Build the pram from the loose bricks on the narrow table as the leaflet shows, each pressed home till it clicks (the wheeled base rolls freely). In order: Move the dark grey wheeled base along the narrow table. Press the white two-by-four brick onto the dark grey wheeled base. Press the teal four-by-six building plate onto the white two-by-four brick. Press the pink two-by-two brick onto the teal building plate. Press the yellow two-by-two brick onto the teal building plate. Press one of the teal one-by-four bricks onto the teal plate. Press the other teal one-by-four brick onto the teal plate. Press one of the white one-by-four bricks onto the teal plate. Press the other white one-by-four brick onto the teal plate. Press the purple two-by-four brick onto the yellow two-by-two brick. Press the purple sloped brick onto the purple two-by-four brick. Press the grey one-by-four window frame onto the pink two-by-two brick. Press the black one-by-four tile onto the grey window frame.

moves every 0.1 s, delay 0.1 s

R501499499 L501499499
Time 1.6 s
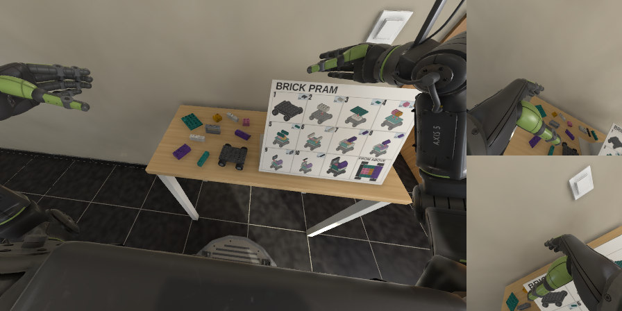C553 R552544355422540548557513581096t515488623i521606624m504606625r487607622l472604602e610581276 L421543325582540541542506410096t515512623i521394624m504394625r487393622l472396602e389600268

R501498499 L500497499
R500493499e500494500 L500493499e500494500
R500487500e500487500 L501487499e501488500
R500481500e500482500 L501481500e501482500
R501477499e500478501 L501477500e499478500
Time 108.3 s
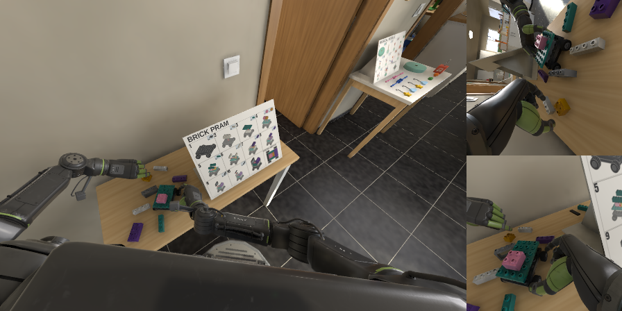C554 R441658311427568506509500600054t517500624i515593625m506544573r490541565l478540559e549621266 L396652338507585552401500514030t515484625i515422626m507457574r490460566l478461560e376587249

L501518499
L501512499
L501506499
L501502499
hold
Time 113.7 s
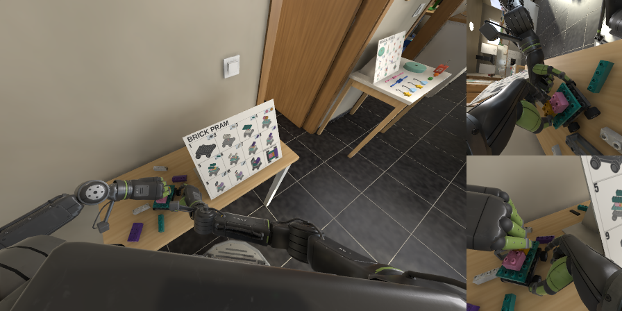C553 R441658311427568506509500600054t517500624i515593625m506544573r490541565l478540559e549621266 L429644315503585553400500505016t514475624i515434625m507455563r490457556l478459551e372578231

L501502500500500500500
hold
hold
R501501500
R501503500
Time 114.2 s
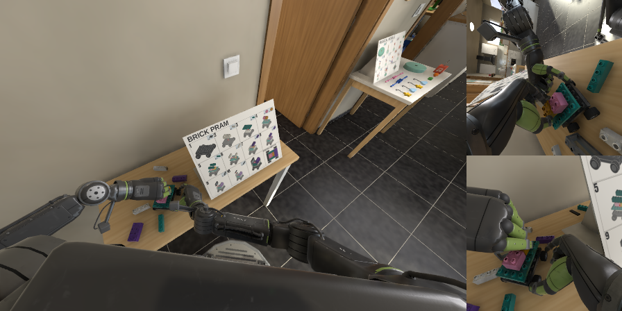C553 R441658311427568506509500600053t518500624i515593625m506544573r490541565l478540559e549621266 L428644316503585553400500505016t514475624i515434625m507455563r490457556l478459551e372578231

hold
hold
L498501500t504479494i503520493
L496500500t505470490i505528489
L495500500t505469489i505530488
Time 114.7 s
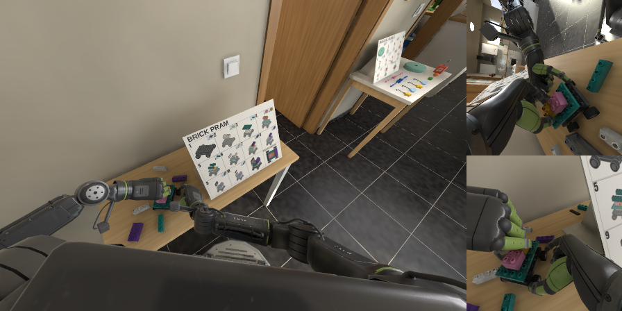C553 R441658311427568506509500600054t519500624i515593625m506544573r490541565l478540559e548621266 L427644316503585553400500505015t514475624i515434625m507455563r490457556l478459551e372578230

L495500500t505469489
L499500500t503470489i505531487
L504501499
L507501499
L508500500
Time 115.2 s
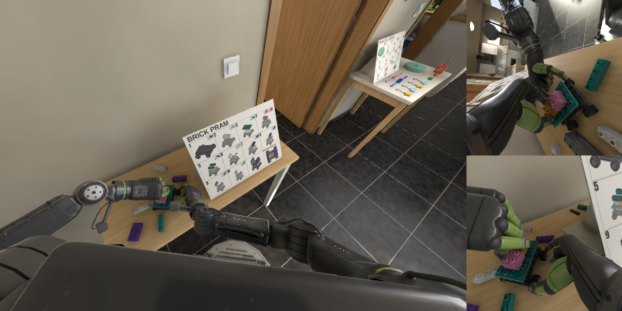C553 R441658311427568506509500600054t519499624i515593625m506544573r490541565l478540559e549621266 L428644315503585553400500505015t515475624i515435625m507455562r490457556l478459551e373578230

L505500500
L501500500e499498501
L499503501
L500505501
L501507500
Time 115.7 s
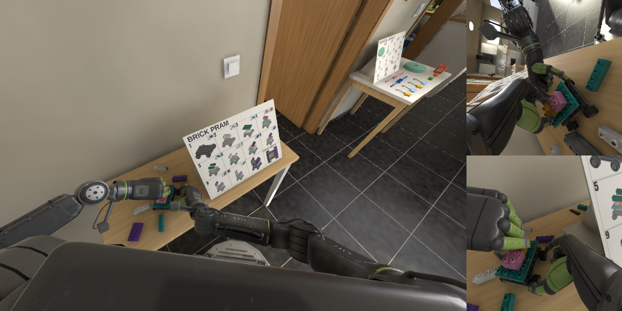C553 R441658311427568506509500600054t519500624i515593625m506544573r490541565l478540559e549621266 L428645316502585553400500505015t515475624i515435625m507455562r490457556l478459551e372578231

L501509499
L500509500
L500510500
L500510500
hold
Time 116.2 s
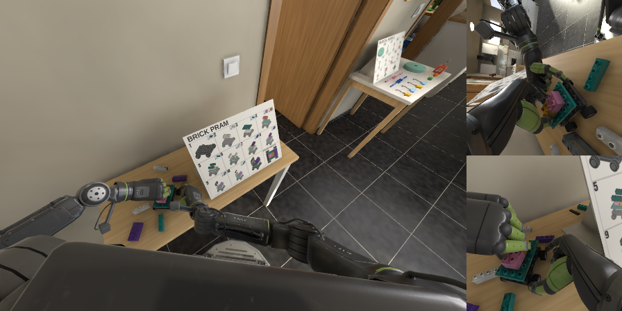C553 R441658311427568506509500600053t519501624i515594625m506544573r490541565l478540559e548621267 L427646316503584554400500505015t514475624i515435625m507455562r490457556l478459551e372579231

hold
hold
L501501500t504472491i505527490
L501496500t503480495i503519494
L501496501t501493499i501507499
L501497500t499501500i499499500
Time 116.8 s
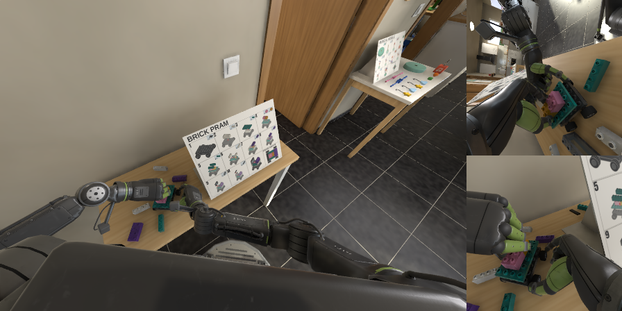C553 R441658311427568506509500600054t519499624i515593625m506544573r490541565l478540559e549621266 L427645315503585553400500505016t515475624i515435626m507455562r490457556l478459551e372578230

Lt499503500i500497500
Lt499504499i500496499
Lt499507499i500492499m500501505r500502503l500500503
Lt500504500m500502507r500501503l500501503
Lt501501500i500496500m499501508r500502506l501502506
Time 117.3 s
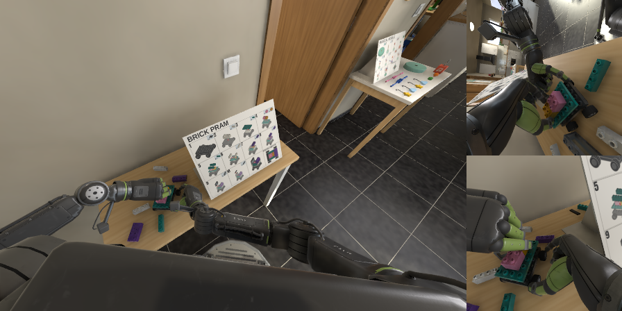C553 R441658311427568506509500600054t519499624i515593625m506544573r490541565l478540559e549621266 L427645315503585553400500505025t514482624i515427625m507456565r490458558l478459552e372578230

L501498500m499500506r500501503l500501504
L501491500t501499500m500500504
L502485501m500500503r500500502l500500502
L506483510498498499500
L511486521496495498500t500496500i500504500r500501504l501501502e492488531
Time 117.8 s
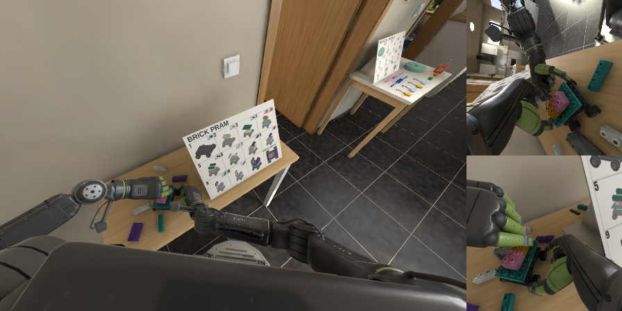C553 R441658311427568506509500600054t519499624i515593625m506544573r490541565l478540559e549621266 L428641316503585552400500505026t515482624i515425625m506457574r490459562l478460558e371576232

L515493528495494497500e493490541
L515499530495495496500t500496500i500504500e500503537
L515502531495495496500t500496500i500504500e509525526
L518503536495495494500t500499500i500501500e521546524
L523504542494495493500t501493499i501508499m500500499r500499499l500500499e529552530
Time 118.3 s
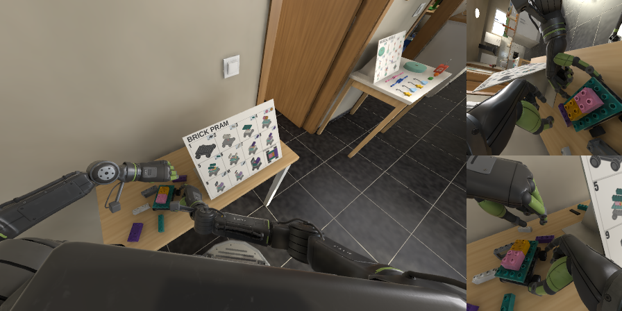C554 R441658311427568506509500600054t519499624i515593625m506544573r490541565l478540559e549621266 L435639331504590544400507494018t515476624i515430625m506457574r490460566l479461559e374584250

L526504545494496492500t500501500i500499500m500500501r500500501l500500501e532544537
L526505546495497491500m500500501r500500501
L524505546495496491500i499496501
L523505546494495491500
L523504545494493492500
